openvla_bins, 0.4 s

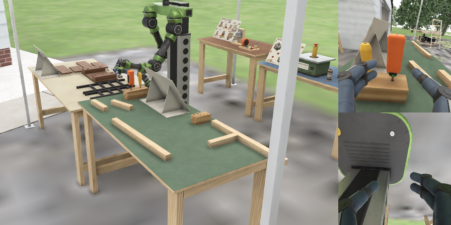R -182 -205 3893, 29 80 52, -65 -24 72, 59, tips 0 -39 145, 12 38 146, -12 37 146. L -341 -293 2935, 56 45 -70, -82 21 -52, 66, tips 0 42 146, 12 -41 147, -12 -41 147. Base. Camera 1815, 0 -92 -38

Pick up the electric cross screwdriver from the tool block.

128 128 128 128 128 128 121 128 128 128 128 128 128 128 128 128 129 129 127 128 128 128 134 128 128 128 128 128 128 128 128 128 128 128 128
